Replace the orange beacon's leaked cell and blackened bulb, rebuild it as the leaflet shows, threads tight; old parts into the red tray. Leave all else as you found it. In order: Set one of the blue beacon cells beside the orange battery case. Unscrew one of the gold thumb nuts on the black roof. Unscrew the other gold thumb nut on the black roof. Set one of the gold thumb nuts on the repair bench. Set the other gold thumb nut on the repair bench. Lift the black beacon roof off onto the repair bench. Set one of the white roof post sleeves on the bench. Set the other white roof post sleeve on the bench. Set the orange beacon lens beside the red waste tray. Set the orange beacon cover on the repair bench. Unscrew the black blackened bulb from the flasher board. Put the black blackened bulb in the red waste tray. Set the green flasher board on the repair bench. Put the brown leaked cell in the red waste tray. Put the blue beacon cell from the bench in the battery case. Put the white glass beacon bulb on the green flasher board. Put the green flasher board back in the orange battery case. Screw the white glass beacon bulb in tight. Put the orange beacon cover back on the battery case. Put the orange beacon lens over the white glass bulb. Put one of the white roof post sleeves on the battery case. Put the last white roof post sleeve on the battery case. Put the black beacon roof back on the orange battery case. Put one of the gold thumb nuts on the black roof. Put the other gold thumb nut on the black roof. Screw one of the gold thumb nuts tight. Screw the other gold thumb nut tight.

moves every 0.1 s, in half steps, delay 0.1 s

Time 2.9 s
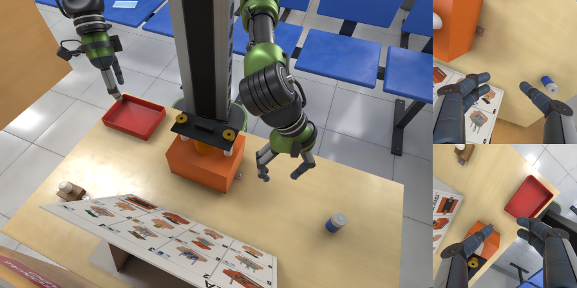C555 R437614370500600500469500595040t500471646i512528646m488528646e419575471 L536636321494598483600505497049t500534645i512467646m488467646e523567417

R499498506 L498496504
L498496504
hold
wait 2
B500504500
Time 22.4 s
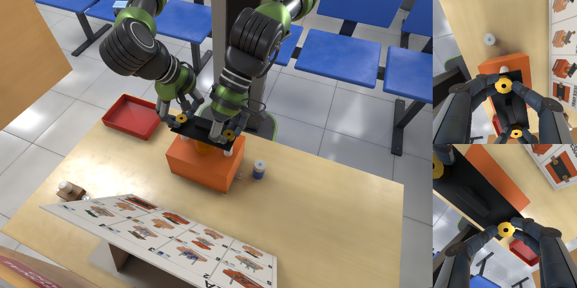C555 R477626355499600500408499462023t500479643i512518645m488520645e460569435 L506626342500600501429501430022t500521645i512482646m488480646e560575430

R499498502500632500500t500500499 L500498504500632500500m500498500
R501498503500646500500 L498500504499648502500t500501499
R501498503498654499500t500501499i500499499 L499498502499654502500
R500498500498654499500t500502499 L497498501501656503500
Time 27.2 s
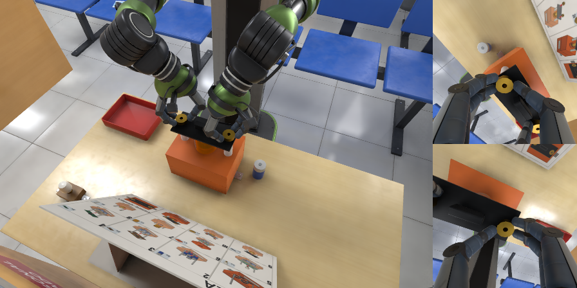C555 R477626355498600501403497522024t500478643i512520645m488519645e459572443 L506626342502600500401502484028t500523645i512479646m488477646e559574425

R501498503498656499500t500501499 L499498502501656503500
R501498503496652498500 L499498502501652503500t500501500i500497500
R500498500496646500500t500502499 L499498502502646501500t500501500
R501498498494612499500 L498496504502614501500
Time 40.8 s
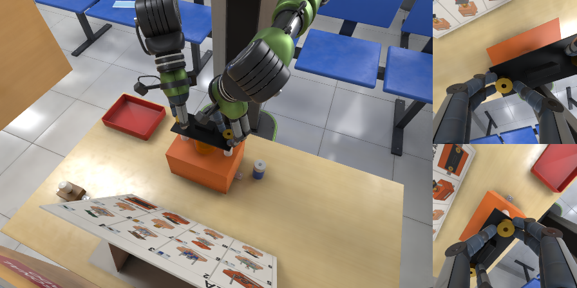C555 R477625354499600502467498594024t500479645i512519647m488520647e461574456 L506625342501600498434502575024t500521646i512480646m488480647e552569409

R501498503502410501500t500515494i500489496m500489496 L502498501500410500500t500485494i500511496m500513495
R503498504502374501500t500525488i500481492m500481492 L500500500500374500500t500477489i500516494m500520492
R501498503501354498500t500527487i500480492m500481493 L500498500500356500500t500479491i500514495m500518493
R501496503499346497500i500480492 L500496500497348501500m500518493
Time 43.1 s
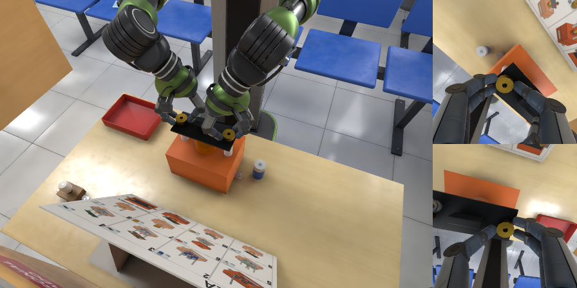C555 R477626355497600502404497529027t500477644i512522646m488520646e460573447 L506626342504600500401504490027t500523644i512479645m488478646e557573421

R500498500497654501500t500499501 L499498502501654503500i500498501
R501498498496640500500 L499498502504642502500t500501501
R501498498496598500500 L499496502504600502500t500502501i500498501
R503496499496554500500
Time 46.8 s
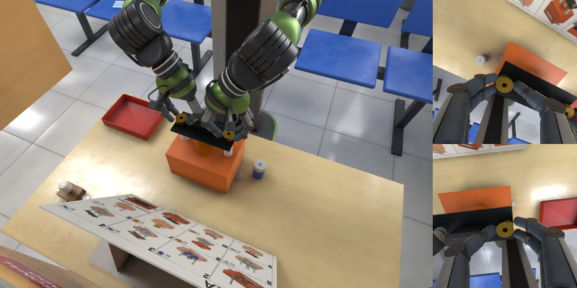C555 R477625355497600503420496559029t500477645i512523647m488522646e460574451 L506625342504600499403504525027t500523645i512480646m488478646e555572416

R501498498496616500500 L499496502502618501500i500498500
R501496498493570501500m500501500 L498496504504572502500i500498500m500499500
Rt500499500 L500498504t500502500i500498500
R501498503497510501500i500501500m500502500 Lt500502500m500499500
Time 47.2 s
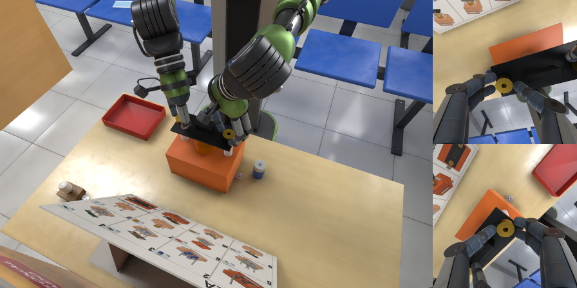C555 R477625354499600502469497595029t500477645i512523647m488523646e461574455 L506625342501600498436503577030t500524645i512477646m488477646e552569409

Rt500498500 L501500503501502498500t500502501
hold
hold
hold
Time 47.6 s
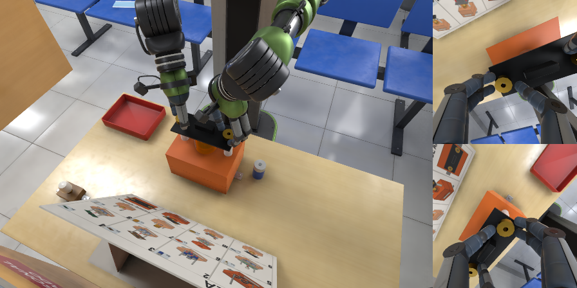C555 R477625354499600502470498595032t500475645i512524647m488524646e461574456 L506625342502600498437503578032t500526645i512476646m488476646e551569409

Rt500500501i500498500m500499501 L502498501500498500500t500498500i500501500m500501500
Rt500504501i500495500m500496501 Lt500495500i500504500m500504500
R501498503500498500500m500496500
R501498503500490500500t500505500i500495500m500494500 L501498503500490500500t500495500i500504500m500504500
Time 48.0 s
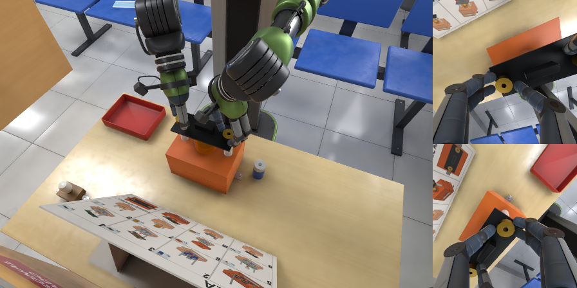C555 R477625354499600502469497595026t500478646i512520647m488521647e461574456 L506625342502600498436502577025t500522646i512479646m488479646e551569409

R501498503502454501500t500505499i500497499m500496499 L501498503498454499500t500499500i500499500m500499500
R501500503502410501500t500512495i500491497m500490497 L500498500498410499500t500491497i500506499m500506499
R501498503500374500500t500519492i500486495m500486495 L500500500498374499500t500480491i500514495m500514495
R501498503501356498500m500488495 L500498500499354502500t500473486i500521492m500521492
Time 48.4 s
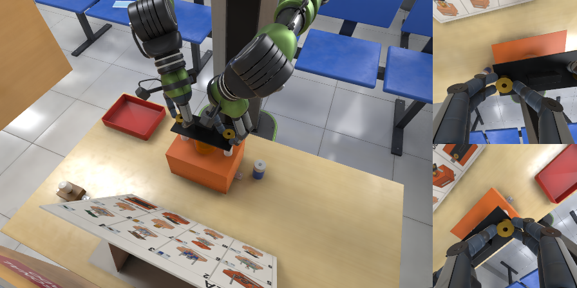C555 R477625355497600503436496577020t500480645i512519646m488516646e460574453 L506625342504600499412504548020t500519645i512482646m488482646e554571414

R501496503499348497500i500486495m500489496 L500498500499346502500t500476488i500517493m500517493
R501496503501344498500t500516494i500487496m500490497 L500496500497344501500t500477490i500516494m500516494
R501496503501344498500m500491497 L502496501497346501500t500478490
R501496503501350498500 L502496501496352503500t500479491m500515495
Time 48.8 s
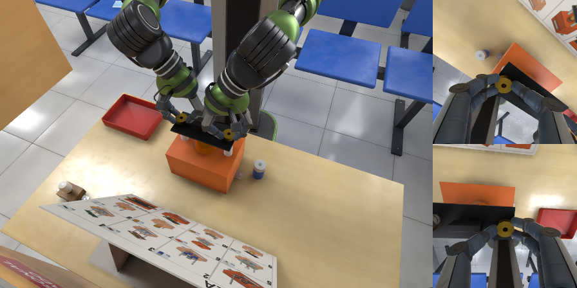C555 R477625355495600500400495503019t500481645i512518646m488516646e460571442 L506625342504600502407505465018t500518644i512483645m488483645e558574425

R501496503502386496500 L500496500496388503500i500515495
Rt500514495i500488496m500491497 L499496502496434503500
R502496501503472499500 L499496502t500480492i500514495m500514495
Rt500513495i500488496m500491497 Lt500482493
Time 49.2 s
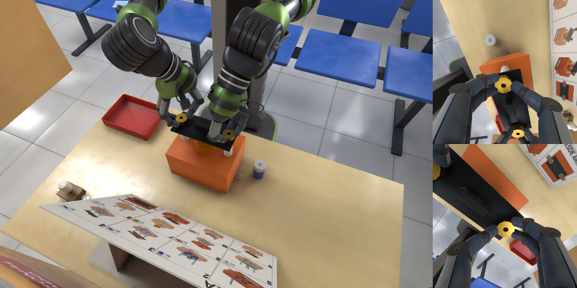C555 R477625355497600499411497455019t500481645i512519646m488517646e460569435 L506625342502600503435503424018t500518644i512482646m488482646e559574429

Lt500483493i500514495m500513495
Rt500512496 L501496503498500499500i500513495
R502498501500500500500 Lt500484494m500512496
Ri500489496 Li500512496
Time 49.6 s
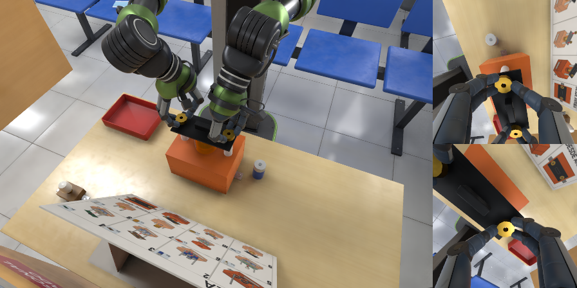C555 R477625355497600499411497454020t500481645i512519646m488517646e460569434 L506625342502600502435503424019t500518644i512482646m488482646e559574429

Rm500492497 Lt500485494m500511496
R501498503
hold
hold
hold
R501498503500500500500
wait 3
Rt500509497i500491497m500493498 Lt500488496i500509497m500509497
R502498501500510500500t500504499i500496499m500497499 L501498503500508500500t500495499i500504499m500504499
R502498501499548502500t500499500i500501500m500501500 L501498503500546500500t500501500i500499500m500499500
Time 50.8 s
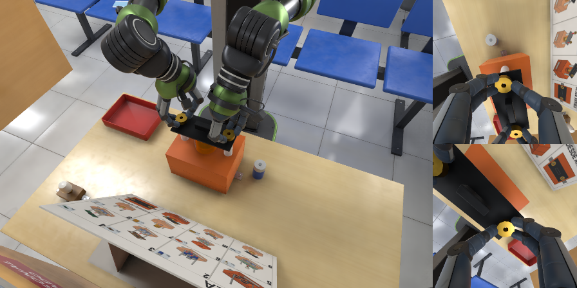C555 R477625355498600499410497456021t500480645i512519646m488517646e460569434 L506625342502600502433503426020t500519645i512482646m488482646e559574429

R503498499499592502500t500498500i500502500m500502500 L500498504500590500500t500502500i500498500m500498500
R501498498499628502500t500497500i500503500m500503500 L500498504500626500500t500503500i500497500m500497500
R500498500500646500500t500497500i500504500m500503500 L498498504500646500500t500503500i500496500m500496500
R499498502498654499500 L499498502501654503500t500501499i500497500
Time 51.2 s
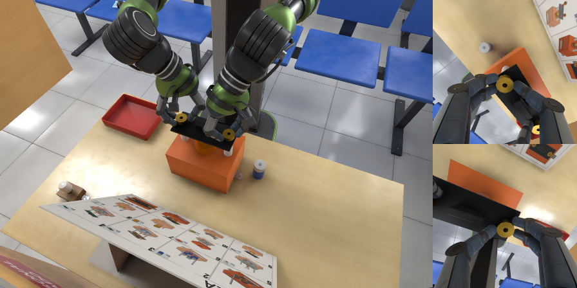C555 R477625354496600501401496511027t500477645i512522647m488521646e460572443 L506625342505600501404505473027t500523645i512479646m488479646e558574424

R501498503498656499500 L499498502501656503500
R501498503496654498500m500503500 L499496502501654503500t500501500i500498500
R502498501496648500500t500499500 L499496502502650501500m500499500
R501498498496612500500 L499496502502614501500
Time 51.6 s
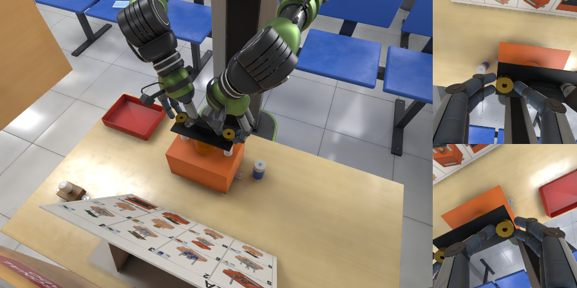C555 R477625355498600504444495583031t500476645i512524647m488523646e460574453 L506625342503600497417504555030t500524645i512477646m488477646e554571413

R501496498496568500500t500499500 L498498504503568499500t500501500m500499500
L501498503503528499500
L501498503t500501500
hold
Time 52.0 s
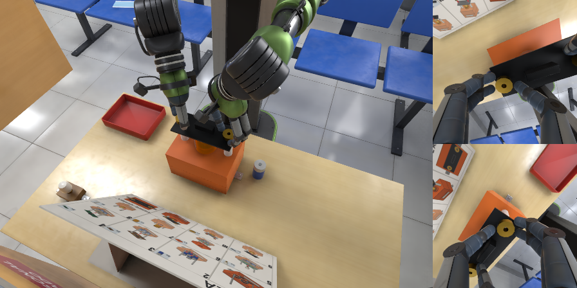C555 R477625354499600503470497595032t500475645i512524647m488524646e461574455 L506625342502600498437503577031t500525645i512476646m488476646e552569409

Li500499500
Rt500505500i500495500m500495500 Lt500496500i500504500m500504500
R499500502500498500500
Ri500495500 L501500503500498500500
Ri500499500m500499500 Lt500496500i500504500m500504500
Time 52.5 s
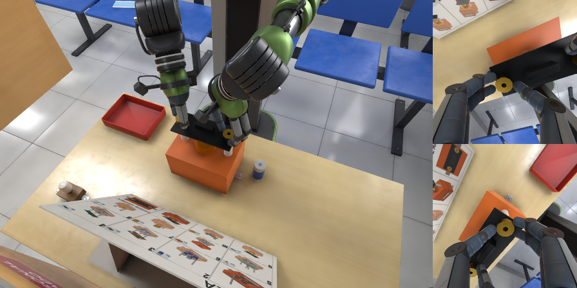C555 R477625354499600503470497595025t500478645i512520647m488520646e461574455 L506625342502600498437503577026t500522645i512479646m488479646e551569409

R501500503500482500500t500511496i500492497m500493497 L501500503500480500500t500494498i500505499m500505499
R501500503500440500500t500520491i500484494m500485494 L499500502500440500500t500484494i500512496m500512496
R503500504500398500500t500523489i500482493m500483493 L500500500498398499500t500480491i500515494m500516494
R501498503500366500500t500522490i500482493m500485495 L500498500498366499500
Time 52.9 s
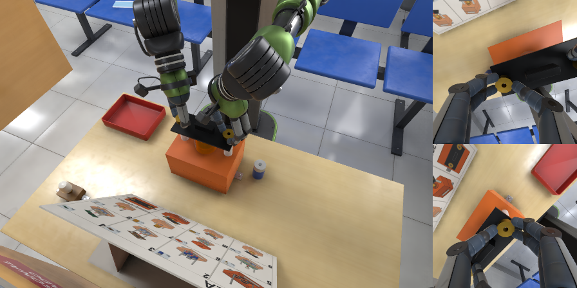C555 R477625354498600503454496589020t500481644i512519646m488517645e460574454 L506625342503600498424503565019t500519644i512482646m488482646e553570412

R500498504500352500500t500522490i500481493m500485495 L500496500497352501500t500479491i500515494m500516494
R500496504501344498500 L500496500499346502500t500478490i500517494m500517494
R501496503501342498500 L500496500499344502500t500477489m500517493
R501496503501344498500 L502496501497346501500t500478490i500516494m500516494
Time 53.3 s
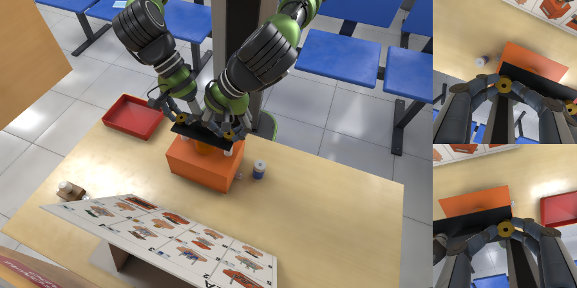C555 R477625355495600501404495529019t500481644i512518646m488516645e460572444 L506625342505600501401505490018t500518644i512483645m488483646e557573423

R501496503502358496500t500521491i500482493m500486495 L500496500497358501500t500479491
R501496503502400496500 L500496500495402502500i500515494m500515494
Rt500520492i500483494m500487495 L499496502495446502500t500480492i500514495m500514495
R502496501501478498500
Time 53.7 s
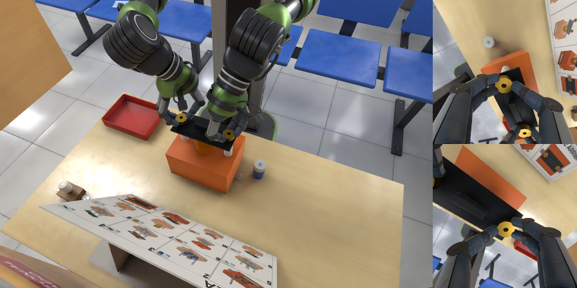C555 R477625355496600498409496459019t500481644i512518646m488517646e460569435 L506625342503600503431504428018t500518644i512483646m488483646e559574428

Rt500519492 Lt500487496i500510497m500510497
Lt500486495i500511496m500511496
Rt500517493i500484494m500488495
R502498501t500508497i500492497m500494498 Lt500493497i500506498m500506498
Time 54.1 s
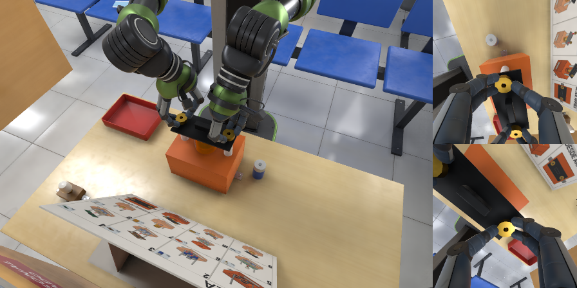C555 R477625355497600499411496454019t500481644i512519646m488517646e460569434 L506625342503600502435503424019t500518644i512482646m488482646e559574429

R502498501500502500500t500499500i500500501m500500501 L499498502500502500500t500500499i500501500m500500499
R502498501500530500500t500498500i500502500m500501500 L501498503500530500500t500501500i500499500m500498500
R500498500500574500500t500497500i500503500m500503500 L500498504503574499500t500502500i500497500m500497500
R500500500500616500500t500497500i500503499m500503499 L500500504503614499500t500503500i500496500m500496500
R500500500500640500500 L498500504500640500500m500497500
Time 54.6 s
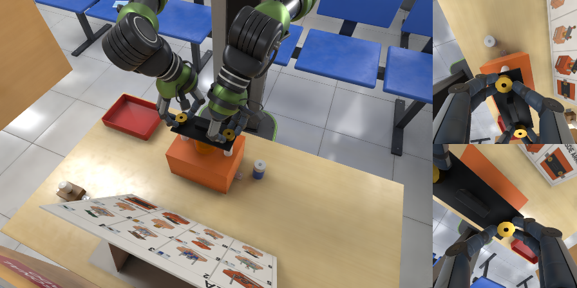C555 R477625355496600500401496483026t500478644i512522646m488520646e460570438 L506625342504600502415505447026t500522645i512480646m488479646e559574427

R502498501498650499500 L499498502501650503500t500501500
R501498503497654501500i500501500m500502500 L499496502501656503500
R501496503496654500500t500499501i500501501m500502501 L499496502501656503500t500501500i500498500m500499500
R500498500496652500500m500502501 L499496502501654503500t500502501
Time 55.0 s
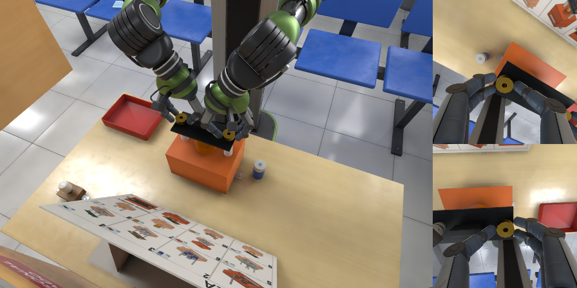C555 R477625355496600504416495554029t500477644i512523646m488522646e460573450 L506625342505600499402505518029t500523645i512477647m488477646e555572417

R501496498494630499500t500499501 L499496502504630502500
R501498498496586500500t500499500m500501500 L499496502504584502500m500499501
R503498499496542500500t500499500m500501500 L499498502503542499500
L501498503m500499500
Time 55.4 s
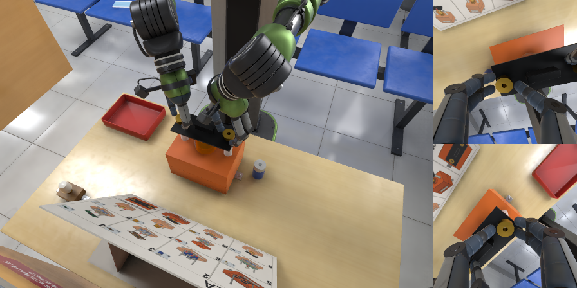C555 R477625354499600504467496594031t500475645i512524647m488524646e461574455 L506625342502600497434503575032t500525645i512476647m488476647e552569409

R501498503
L501498503500500500500
Rt500503500i500496499m500497500 Lt500497500i500503500m500503500
Rt500505500i500494499m500496500 Lt500495500i500505500m500504500
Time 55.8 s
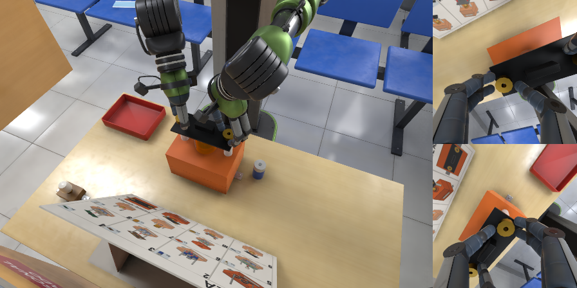C555 R477625354499600503470497595031t500475645i512524647m488524646e461574455 L506625342502600497437503577031t500525645i512476647m488476646e551569409

Ri500494500m500496500 Lt500495500m500504500
R499498502500498500500t500504500m500496500 L501500503500498500500t500496500i500504500m500505500
R499498502500492500500t500507498i500496499m500495499 L501498503500492500500t500492497i500506498m500506498
R500498504502456501500t500518493i500487495m500487496 L501498503500456500500t500482492i500513495m500514495
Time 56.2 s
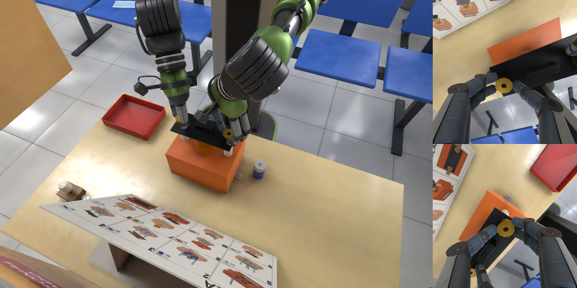C555 R477625354499600503469497595023t500479646i512519647m488519646e461574455 L506625342502600498436503576022t500520645i512481646m488480647e552569409

R500500504502410501500t500525488i500481492m500482493 L499498502498410499500t500476489i500518493m500519493
R500498504502372501500t500519491i500485494m500488495 L500498500498372499500t500479491i500515495m500517494
R500498504500352500500t500521491i500483494m500487495 L500496500498352499500i500514495
R501496503499346497500t500520492i500484494m500488496 L502496501499346502500t500481492i500513495m500515495
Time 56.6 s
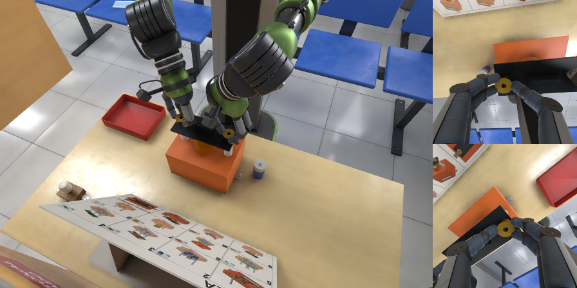C555 R477625355496600503429495571019t500481644i512518646m488516645e460573451 L506625342504600499408505539018t500518644i512484646m488482646e555572417

R501496503499344497500 L502496501499344502500m500514495
R499496502502344496500 L502498501497346501500t500482493i500512496
R499496502501348498500 L502498501497350501500t500483493i500511496m500512496
R501496503502386496500 L499496502496386503500
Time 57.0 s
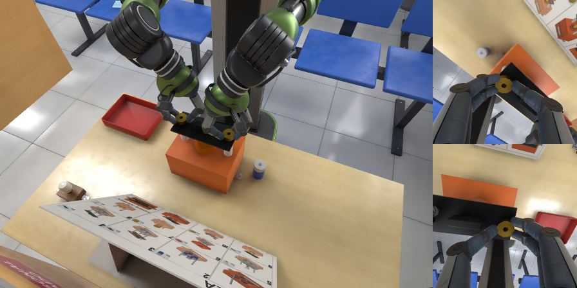C555 R477625355495600499400495492019t500481644i512518646m488516646e460570439 L506625342505600503411506456018t500518644i512484646m488482646e558574426

R502496501501432498500 L499496502496432503500t500484494i500510496
Lm500512496
Rt500518493i500484494m500489496
Rt500517493 Lt500485494m500512496
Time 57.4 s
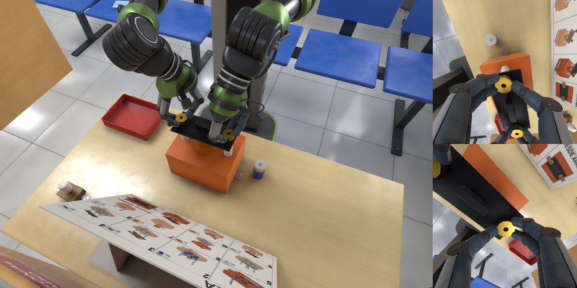C555 R477625355496600498411496455019t500481644i512518646m488517646e460569435 L506625342502600503435504424019t500518644i512483646m488482646e559574428

Ri500485494
Rt500510497i500491497m500493498 Lt500491497i500506498m500507498
Rt500502500i500498500m500499500 Lt500498500i500501500m500501500
R502496501500518500500t500499500i500501500m500501500 L500498504498518499500t500501500i500499500m500499500
R501498498500560500500t500498500i500502500m500502500 L500498504500560500500t500502500i500498500m500498500
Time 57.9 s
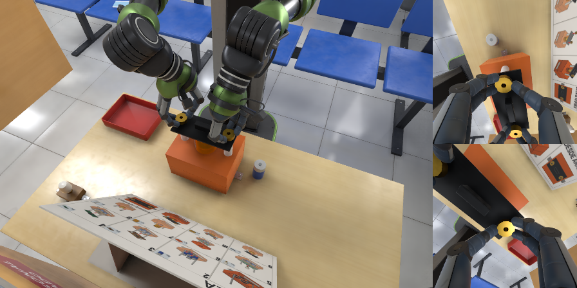C555 R477625355496600498411496456022t500480645i512520647m488518646e460569435 L506625342503600503434504425021t500520645i512482646m488480647e559574428

R501498498500604500500t500497500i500503500m500503500 L500500504500604500500t500503500i500497500m500497500
R500500500500634500500 L500500504500634500500t500502500i500497500
R501500503498648499500 L498498504499648502500t500501499
R501498503498654499500t500500499 L499496502499654502500
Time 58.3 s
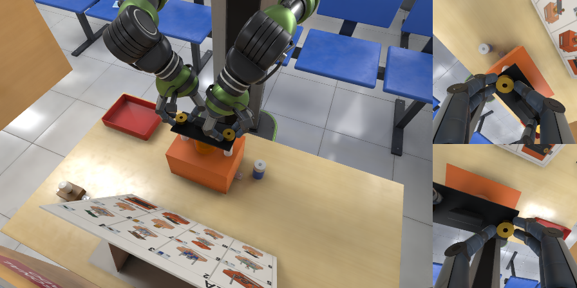C555 R477625354495600502402495518027t500477645i512522647m488521646e460572443 L506625342505600501402505479028t500523645i512479646m488478647e558574424

R501498503496654500500t500499500i500502500m500503500 L497496501501656503500
R500498500496654500500t500499500 L499496502502654501500i500498500m500499500
R500498500496640500500m500502500 L499498502502642501500t500501501
R501498498496598500500t500499500m500501500 L499496502502600501500m500499500
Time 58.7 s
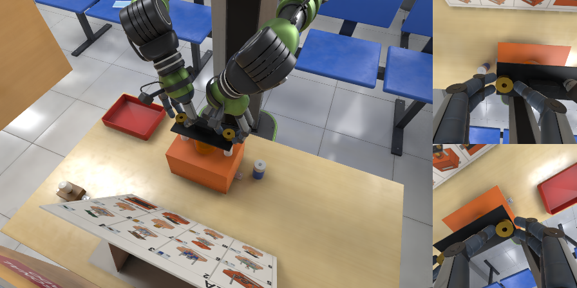C555 R477625355497600505449494586030t500476645i512524647m488523646e461574453 L506625342503600497420505560029t500523644i512477646m488477647e553571413

R501496498496554500500 Lt500502501i500499500m500499500
R502498501t500499500 L501498503503520499500i500499500
Rm500501500 L501498503m500499500
Rt500499501
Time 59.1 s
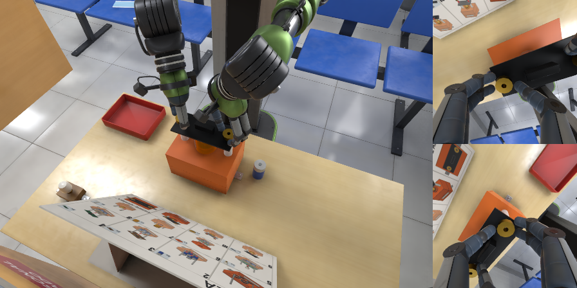C555 R477625354499600504470496595032t500475645i512524647m488524646e461574455 L506625342502600497437504577032t500525645i512476646m488476647e552569409

hold
hold
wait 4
Rt500506500i500495500m500495500 Lt500496500i500504500m500505500
R500500500500498500500
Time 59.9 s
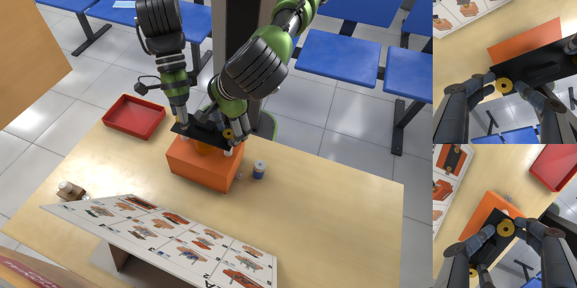C555 R477625354498600504470496595028t500477646i512522647m488523647e461574455 L506625342503600497437504577029t500524645i512477646m488477647e551569409

Rt500506500i500495500m500495500 L501498503500498500500t500496500i500504500m500505500
R499500502500490500500t500503499m500498500 L501498503500490500500t500499500i500500501m500501500
R500498504500452500500t500510496i500493498m500494498 L499500502500450500500t500491497i500507498m500508497
R500498504500406500500t500515493i500488495m500489496 L499500502498406499500t500480492i500515495m500516494
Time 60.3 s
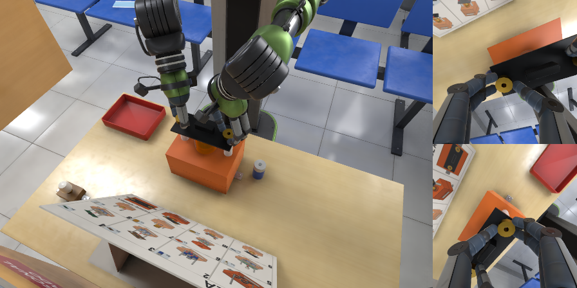C555 R477625354498600504458496591022t500480645i512519647m488519646e461574454 L506625342503600498427504568021t500520645i512481646m488481646e552569410

R501498503500370500500i500489496 L500500500498370499500t500473487i500522491m500523491
R501498503501352498500t500516494i500488496m500490497 L500496500497352501500t500476488i500517493m500520492
R501496503501344498500t500519492i500487495m500488496 L500496500499346502500t500477490m500519493
R501496503501342498500t500522491i500485494m500486495 L500496500497344501500t500479491i500514495m500517494
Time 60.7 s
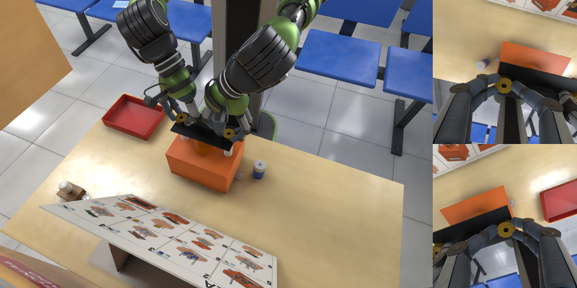C555 R477625354495600502406494533020t500481645i512518646m488518646e460573447 L506625342505600501400505494018t500518644i512484645m488483646e556573420

R500496504501344498500 L500496500497346501500m500516494
R500496504501352498500 L500496500497354501500t500481492i500513495m500515494
R499496502502390496500t500521491 L500496500496392503500m500514495
L499496502t500482493i500512496
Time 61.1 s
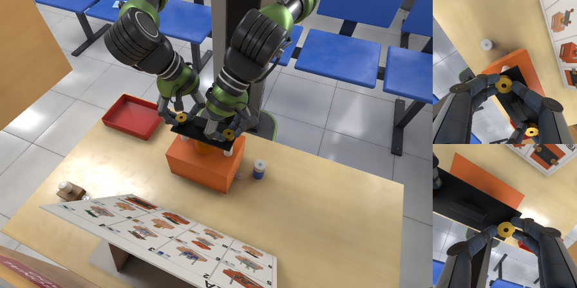C555 R477625355495600498407495464020t500481645i512518646m488518646e460570436 L506625342503600504427505432018t500518644i512483646m488483646e559574427

R500496500501474498500 Lt500483493
Lt500485494i500510496m500513495
L499496502498498499500i500511496
Lt500484494
